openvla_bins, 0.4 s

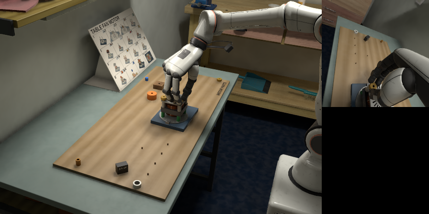R 73 -31 1328, -4 86 50, -81 27 -52, 12, tips 17 49 176, 34 81 177, 9 85 178, -15 61 79, -31 59 72. Base. Camera 766, 4 -86 -50

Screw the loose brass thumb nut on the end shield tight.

127 127 129 129 125 127 36 122 114 131 129 135 130 128 138 131 129 128 128 127 128 128 128 128 128
